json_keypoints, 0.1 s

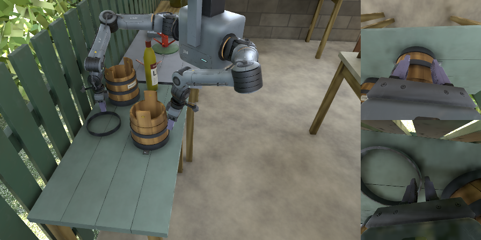R 513 -334 49, 0 0 -100, -56 -83 0, 22. L 377 123 136, 10 -19 -98, 89 45 0, 55. Base. Camera 988 820 970, -52 -54 -66, -72 70 -1
{"right": {"points": [512.8, -333.7, 168.7, 524.6, -316.4, 48.7, 500.8, -351.2, 48.7]}, "left": {"points": [364.4, 146.3, 252.6, 410.0, 140.0, 135.6, 343.0, 106.0, 135.5]}, "base": [0.0, 0.0, 0.000]}

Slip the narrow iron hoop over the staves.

{"right": {"points": [512.8, -333.8, 165.7, 524.6, -316.5, 45.7, 500.9, -351.3, 45.8]}, "left": {"points": [364.3, 146.3, 252.6, 410.0, 140.0, 135.6, 342.9, 106.0, 135.4]}, "base": [0.0, -0.1, 0.000]}
